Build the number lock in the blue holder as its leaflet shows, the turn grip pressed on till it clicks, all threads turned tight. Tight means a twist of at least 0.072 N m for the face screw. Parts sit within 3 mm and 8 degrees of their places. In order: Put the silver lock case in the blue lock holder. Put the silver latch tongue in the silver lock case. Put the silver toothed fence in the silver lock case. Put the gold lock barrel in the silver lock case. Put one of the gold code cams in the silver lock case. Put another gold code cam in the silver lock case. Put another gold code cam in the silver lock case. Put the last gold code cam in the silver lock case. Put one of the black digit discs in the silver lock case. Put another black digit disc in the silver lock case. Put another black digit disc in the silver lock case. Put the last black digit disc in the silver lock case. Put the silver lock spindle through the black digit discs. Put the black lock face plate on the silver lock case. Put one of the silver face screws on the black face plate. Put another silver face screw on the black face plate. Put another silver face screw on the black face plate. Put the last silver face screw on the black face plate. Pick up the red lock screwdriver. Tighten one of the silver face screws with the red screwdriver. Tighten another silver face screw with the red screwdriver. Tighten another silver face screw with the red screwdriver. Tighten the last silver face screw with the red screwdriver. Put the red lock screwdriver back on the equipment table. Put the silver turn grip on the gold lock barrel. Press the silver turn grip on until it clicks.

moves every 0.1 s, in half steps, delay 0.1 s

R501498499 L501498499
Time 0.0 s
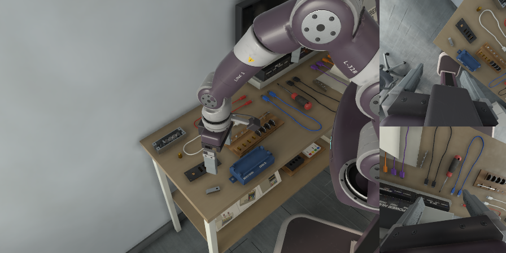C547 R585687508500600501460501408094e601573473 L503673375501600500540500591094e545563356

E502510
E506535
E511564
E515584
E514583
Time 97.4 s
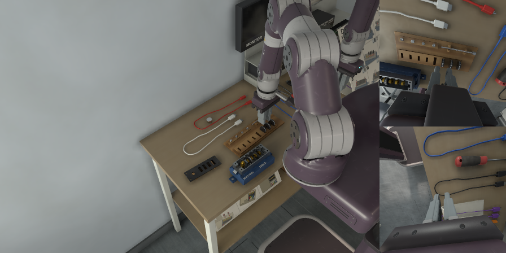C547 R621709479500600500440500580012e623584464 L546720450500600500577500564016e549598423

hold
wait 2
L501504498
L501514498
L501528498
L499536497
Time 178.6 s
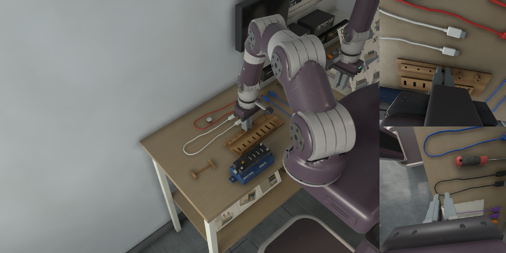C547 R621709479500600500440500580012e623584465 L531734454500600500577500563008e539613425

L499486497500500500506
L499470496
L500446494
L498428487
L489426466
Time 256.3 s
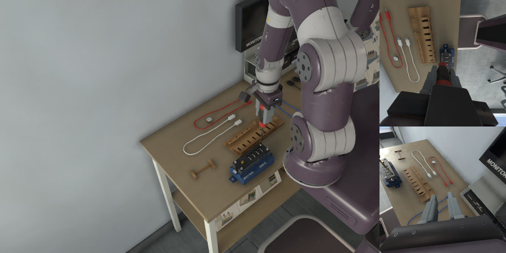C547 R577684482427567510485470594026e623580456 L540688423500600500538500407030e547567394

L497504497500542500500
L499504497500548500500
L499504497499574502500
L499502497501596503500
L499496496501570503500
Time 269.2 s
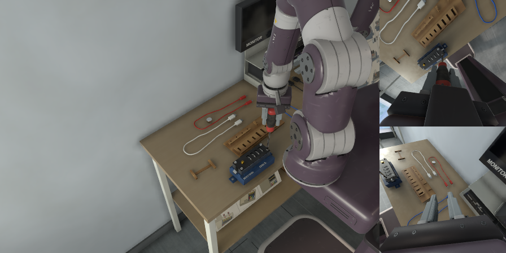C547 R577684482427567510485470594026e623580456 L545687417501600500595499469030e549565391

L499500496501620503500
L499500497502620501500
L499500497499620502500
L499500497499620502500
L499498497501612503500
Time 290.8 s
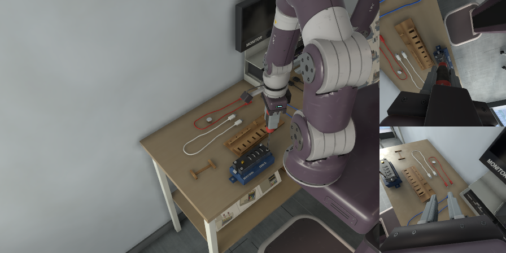C547 R577684482427567510485470594026e623580456 L545688416501600500507500400030e549565392

L499496497499570502500
L499488496500520500500
L499488496500456500500
L499494497500408500500
L501498498501386498500
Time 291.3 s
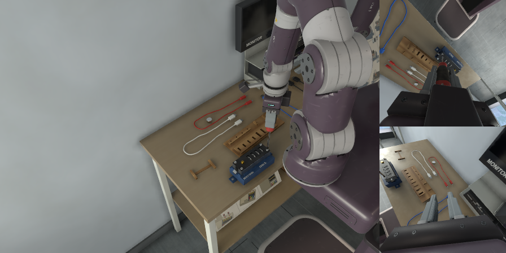C547 R577684482427567510485470594026e623580456 L545687416500600500476500403030e549564390

L501498498501380498500
L501500498500380500500
L500500500500380500500
L500498500501380498500
L501498498501380498500
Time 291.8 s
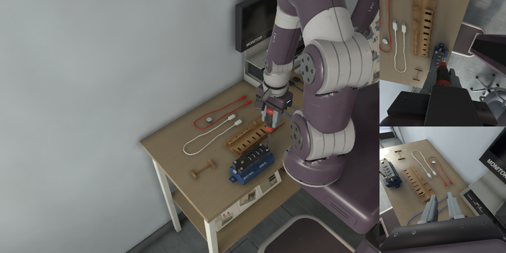C547 R577684482427567510485470594026e623580456 L545687417500600500575500434030e549564391

L499498497501380498500
L499498497501380498500
L501498498501380498500
L501498498500380500500
L499498497500380500500
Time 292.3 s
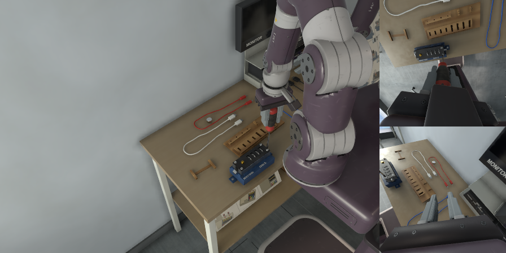C547 R577684482427567510485470594026e623580456 L545687417500600500593500538030e549564390

L499498497501386498500
L501500498501414498500
L501500498501444498500
L501498496500458500500
L499498496500460500500
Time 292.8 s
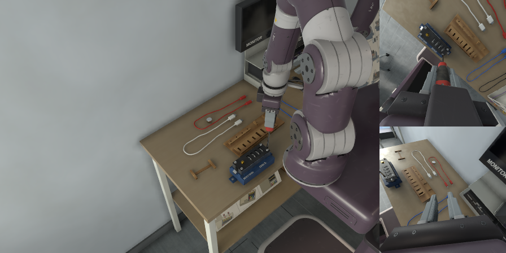C547 R577684482427567510485470594026e623580456 L545687417500600500530500595030e549564391

L499498497500460500500
L501498498500456500500
L501498498500428500500
L499498496501398498500
L499498496501384498500
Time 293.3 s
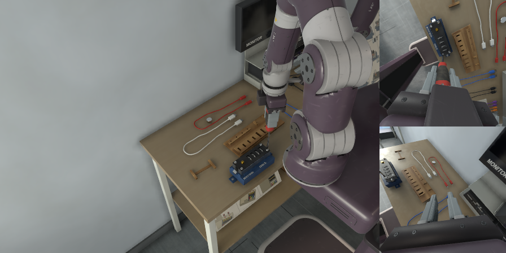C547 R577684482427567510485470594026e623580456 L545687417500600500484500599030e549564391

L501500496500382500500
L501500498500380500500
L501502498502388501500
L501506498502430501500
L501510498500474500500
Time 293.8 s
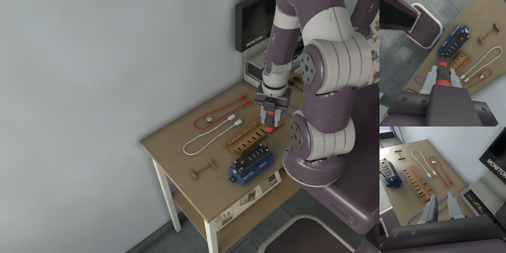C547 R577684482427567510485470594026e623580456 L544687416500600500405500532030e549564391

hold
L499504497
hold
hold
L499504497500536500500
L499504497500570500500
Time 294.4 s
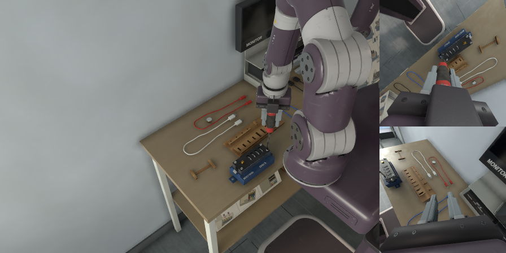C547 R577684482427567510485470594026e623580456 L545688416500600500403500524030e549565392

L499504496499582502500
L501504496501584503500
L499506497500584500500
L499506497500584500500
L499506497500584500500
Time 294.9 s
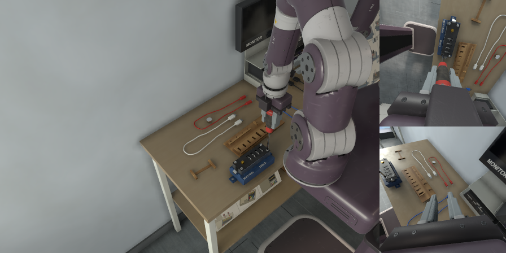C547 R577684482427567510485470594026e623580456 L545688417500600500445500583030e549565392

L499504497499586502500
L499504497499584502500
L499504497500584500500
L499504497500584500500
L501504498500584500500
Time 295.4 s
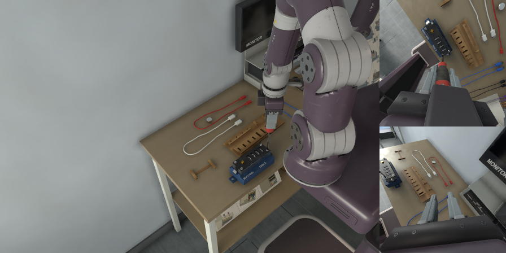C547 R577684482427567510485470594026e623580456 L545688417501600500518500598030e549565392

L501504498499584502500
L501504498499584502500
L499504496500584500500
L499504496500584500500
L499504496500586500500
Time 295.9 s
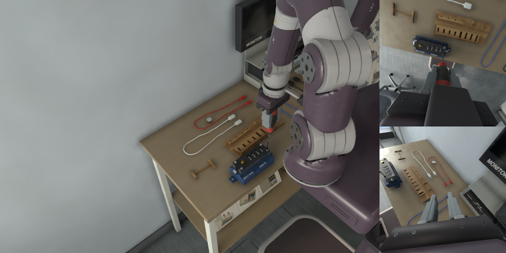C547 R577684482427567510485470594026e623580456 L545688417500600500581500559030e549565392

L501504498499586502500
L501504498499584502500
L499504497500584500500
L499504496500584500500
L499504496502584501500
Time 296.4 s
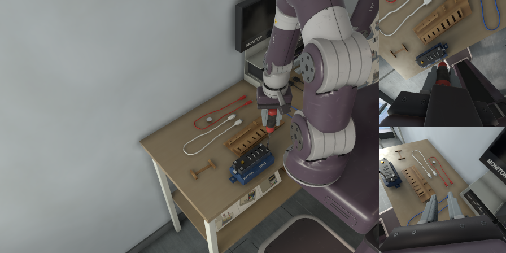C547 R577684482427567510485470594026e623580456 L545688417501600500599499486030e549565392

L499504496501584503500
L499504497499584502500
L499504497499584502500
L499504497500584500500
L499504497500586500500
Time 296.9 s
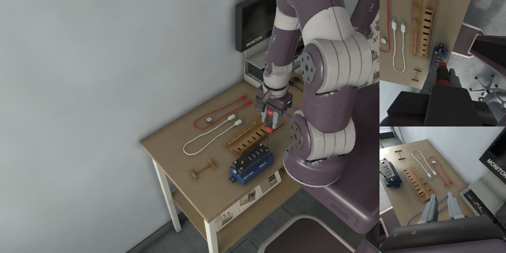C547 R577684482427567510485470594026e623580456 L545688417500600500562500422030e549565392

L499504496500586500500
L499504496502584501500
L499504496502580501500
L500498500500480500500
L500498500
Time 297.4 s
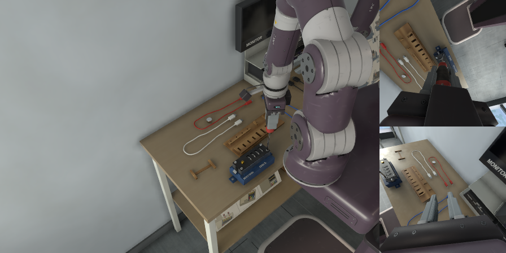C547 R577684482427567510485470594026e623580456 L545688416500600500500500400030e549565392

hold
hold
hold
L499502497500516500500
L499504497500532500500
L501504496499532502500
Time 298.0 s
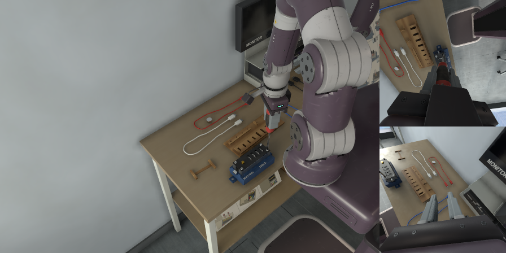C547 R577684482427567510485470594026e623580456 L545688417501600500518500402030e549565392

L501504496501522503500
L499504497500512500500
hold
hold
hold
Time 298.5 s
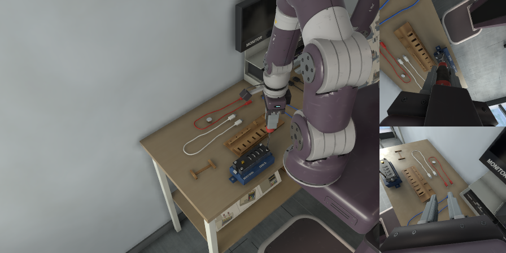C547 R577684482427567510485470594026e623580456 L545688417500600500501500400030e549565392

L501504496500510500500
L501504496500518500500
L499504496500514500500
hold
hold
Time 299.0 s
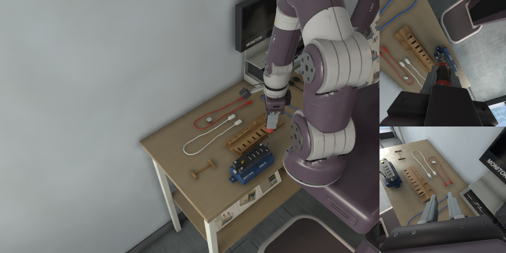C547 R577684482427567510485470594026e623580456 L545688417500600500494500400030e549565392

hold
L501502498500490500500
L501500498500480500500
L499494497500484500500
L499488497
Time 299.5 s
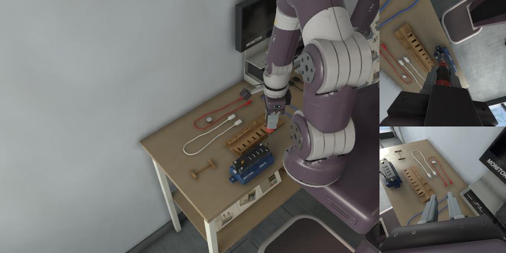C547 R577684482427567510485470594026e623580456 L545688417500600500500500400030e549565392

L499480496
L501478496500498500500
L499484497500486500500
L493494495500468500500
L487498493500442500500
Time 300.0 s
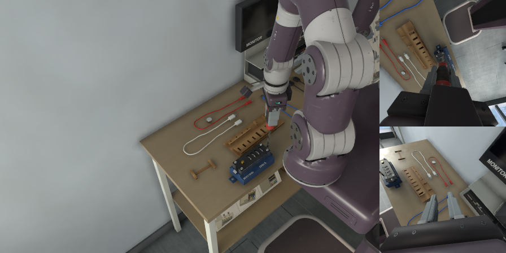C547 R577684482427567510485470594026e623580456 L545684416500600500507500400030e550563388

L482498491500416500500
L480498491500400500500
L478498490500392500500
L476498490500388500500
L477498488500390500500
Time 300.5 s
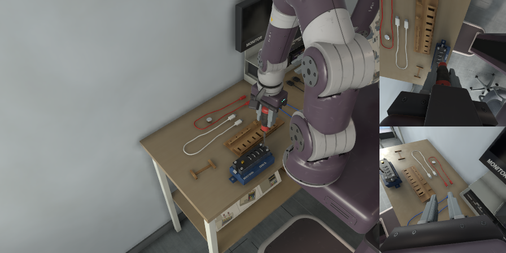C547 R577684482427567510485470594026e623580456 L540684415500600500575500434030e547563387

L477498488500388500500
L476496490502388501500
L476496490502388501500
L477498488500388500500
L479498488501388498500
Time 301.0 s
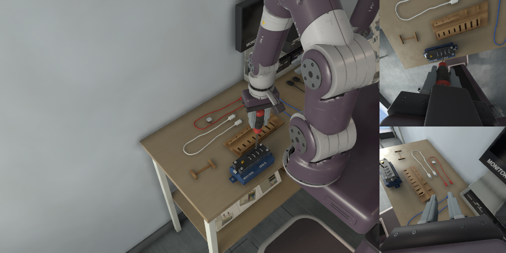C547 R577684482427567510485470594026e623580456 L534684412500600500595500531030e544562386

L479498488501388498500
L477498488500388500500
L477498488500388500500
L477498488500388500500
L477496488500388500500
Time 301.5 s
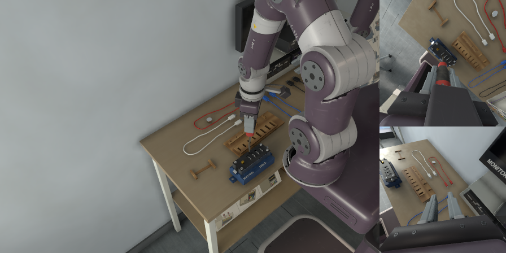C547 R577684482427567510485470594026e623580456 L528684410500600500521500598030e540562384

L477496488500388500500
L479498488500388500500
L481498489500390500500
L481498489500392500500
L486498491499392502500
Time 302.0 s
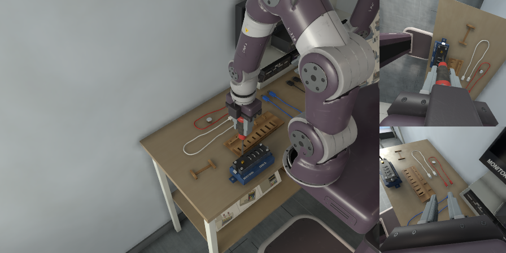C547 R577684482427567510485470594026e623580456 L522684407501600500426501568030e537562383

L491498495499392502500
L495496496502402501500
L495498496502418501500
L486502491500448500500
L479504488500476500500
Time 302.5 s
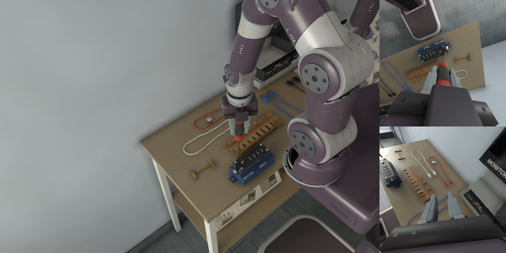C547 R577684482427567510485470594026e623580456 L519683406500600500401500483030e536562382

L484506490
L493506495
hold
hold
hold
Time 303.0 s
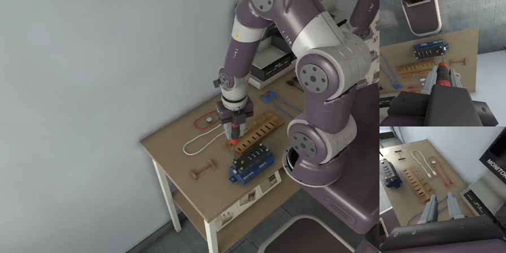C547 R576684482427567510485470594026e623580456 L516685405500600500404500473030e533564382

L501498496
hold
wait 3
L504502499500548500500
L506504500499598502500
L504506499499618502500
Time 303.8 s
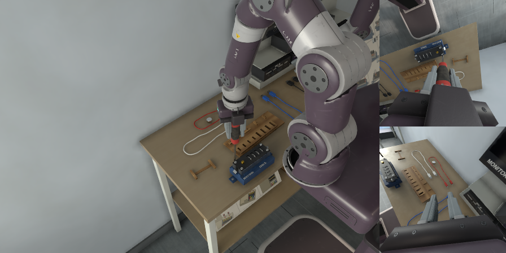C547 R577684482427567510485470594026e623580456 L516685405500600500400500497030e534564382

L501506498498620499500
L501504498498620499500
L501502498500620500500
L501502498500620500500
L501500498500620500500
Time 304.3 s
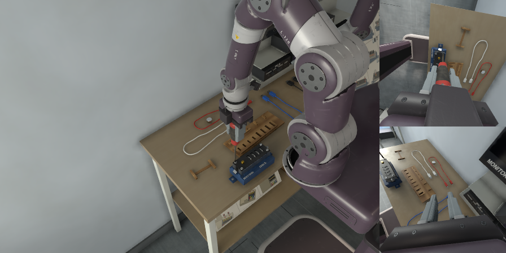C547 R577684482427567510485470594026e623580456 L517687405500600500453500588030e533565384

L501500498499620502500
L501500498499620502500
L501500498499620502500
L498498499497620501500
L499498497497620501500
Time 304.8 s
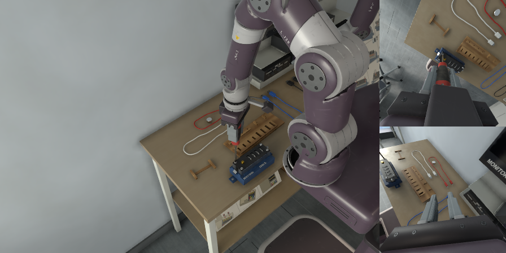C547 R577684482427567510485470594026e623580456 L517687405500600500558500582030e533565384

L501500498500620500500
L501500498500620500500
L501498498499620502500
L501498498499620502500
L501498498499620502500
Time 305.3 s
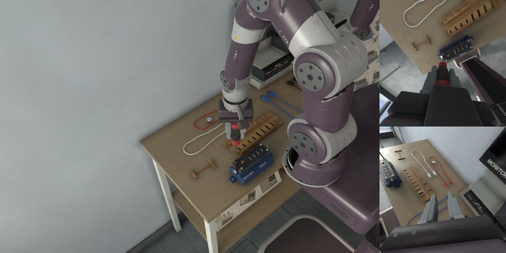C547 R576684482427567510485470594026e623580456 L517687405500600500599500484030e532565384

L501498496500618500500
L501498496500620500500
L501498496500620500500
L501498498499612502500
L501490498499570502500
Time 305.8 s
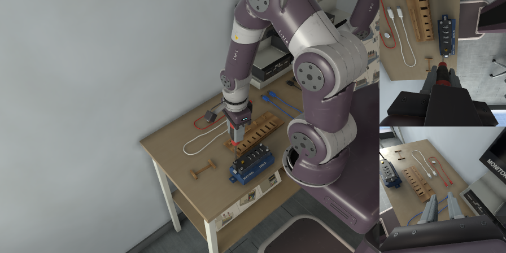C547 R576684482427567510485470594026e623580456 L517687405500600500530500405030e532565384

L501484498500518500500
L501488496500454500500
L501494496500406500500
L501498498500386500500
L500498500503380499500
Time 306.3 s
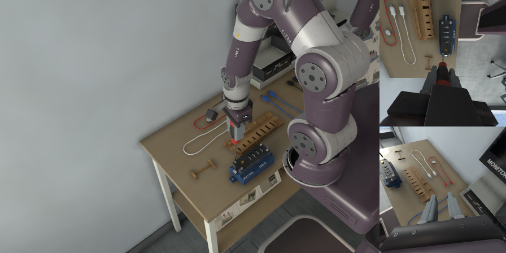C547 R577684482427567510485470594026e623580456 L517685405500600500553500415030e534564383

L501498498502380501500
L501498498500380500500
L501498498501380498500
L501498498501380498500
L501498498500380500500
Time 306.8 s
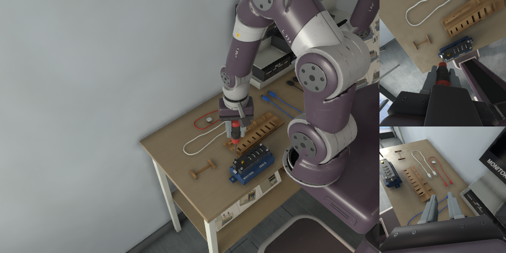C547 R577684482427567510485470594026e623580456 L517685405500600500599500510030e534564383

L501498498502380501500
L501498498502380501500
L501498498503380499500
L501498498501380498500
L499498497500380500500
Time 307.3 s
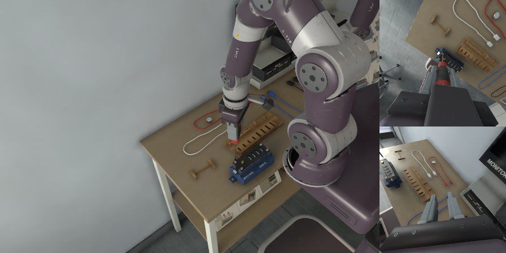C547 R577684482427567510485470594026e623580456 L517685405500600500535500594030e534564383

L501498498500380500500
L501498496502380501500
L501498496502380501500
L501498498502380501500
L501498498500380500500
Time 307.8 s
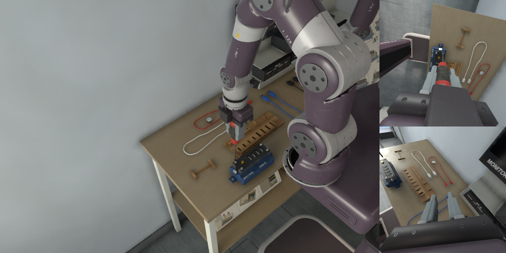C547 R577684482427567510485470594026e623580456 L516685405500600500432500573030e534564383

L501500498500380500500
L501502498502380501500
L503502499502388501500
L503506497500430500500
L501510496500474500500
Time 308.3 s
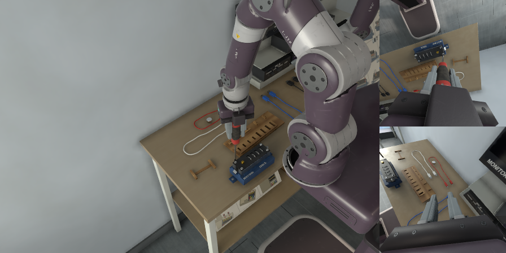C547 R577684482427567510485470594026e623580456 L517686405500600500403500477030e534564383

hold
hold
L501498498
hold
L501498498500508500500
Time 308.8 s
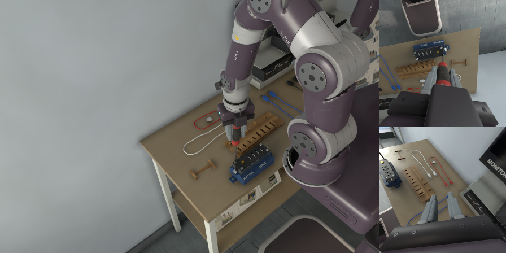C547 R577684482427567510485470594026e623580456 L517687405500600500404500473030e533565384

L501500498500550500500
L499500497500594500500
L499500497500616500500
L501500498499618502500
L501500498499620502500
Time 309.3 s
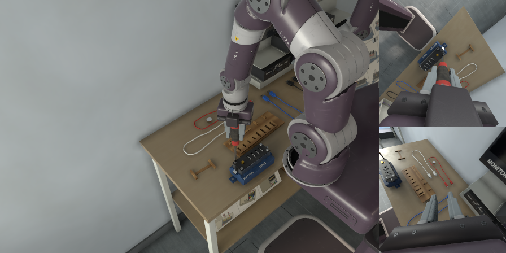C547 R577684482427567510485470594026e623580456 L516688405500600500408500540030e532565384

L501500498499620502500
L499500497500620500500
L499500497498620499500
L501500498497620501500
L501500498499620502500
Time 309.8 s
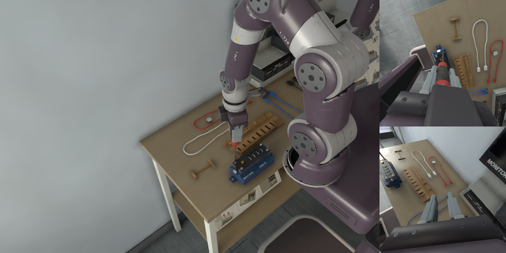C547 R577684482427567510485470594026e623580456 L516688405501600500495500600030e532565384

L501500498499620502500
L501500498499620502500
L501500498499620502500
L501500498500620500500
L501500498500618500500
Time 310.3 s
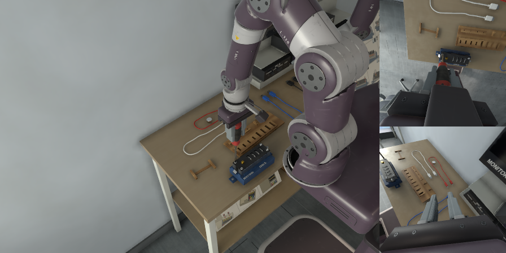C547 R577684482427567510485470594026e623580456 L517688405500600500588500548030e533565384

L501500498499618502500
L501500498499620502500
L501500498499620502500
L501500498500620500500
L501500498500620500500
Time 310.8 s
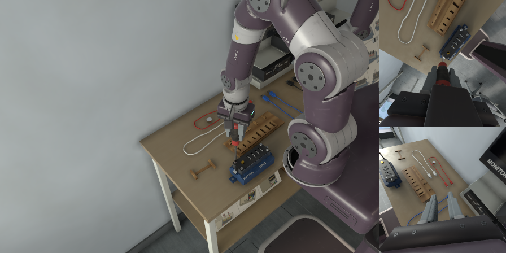C547 R577684482427567510485470594026e623580456 L517688405500600500583500444030e532565385

L501500498500620500500
L501498496499612502500
L501492496499572502500
L501486498500518500500
L499488497500454500500
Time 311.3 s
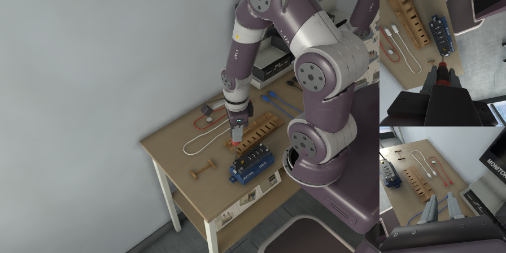C547 R577684482427567510485470594026e623580456 L517687405500600500511500401030e533565384

L499494497500406500500
L501498498502386501500
L503498499502380501500
L501498498501380498500
L501498498501380498500
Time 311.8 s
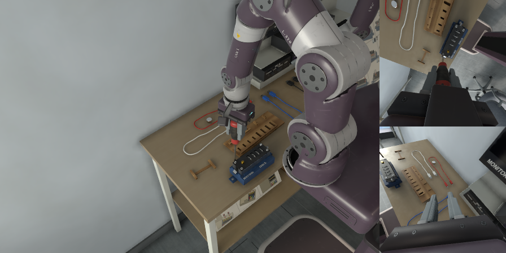C547 R577684482427567510485470594026e623580456 L517686405499600500584500446030e534564383

L501498498500380500500
L501498498502380501500
L501498498503380499500
L501498498501380498500
L501498498500382500500
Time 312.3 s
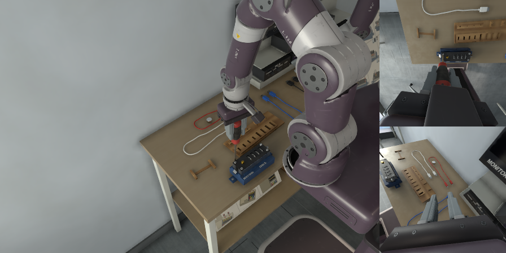C547 R577684482427567510485470594026e623580456 L517686405500600500585500552030e534564383

L501498498502380501500
L501498498502380501500
L501498498501380498500
L501498498501380498500
L501498498502380501500
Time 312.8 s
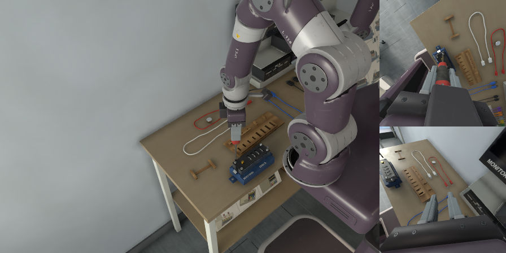C547 R577684482427567510485470594026e623580456 L517686405501600499491501600030e534564383

L501498496502380501500
L501498496502382501500
L501498498500382500500
L501500498500380500500
L501502498500380500500
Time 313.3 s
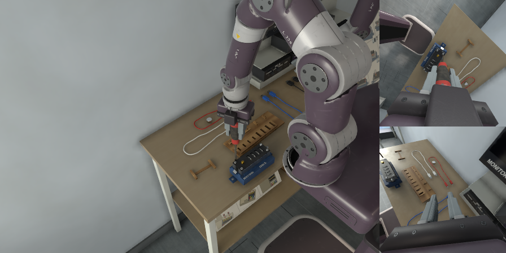C547 R577684482427567510485470594026e623580456 L517686405500600500407500537030e534564383

L501502498502388501500
L501506498502430501500
L501508498500474500500
L501506498
hold
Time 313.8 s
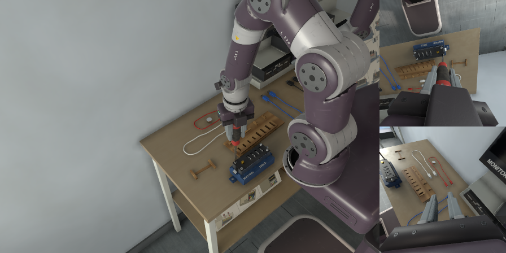C547 R577684482427567510485470594026e623580456 L517688405500600500404500472030e533565384

hold
L501502496500550500500
L501502496500600500500
L501502498500618500500
L501502498500620500500
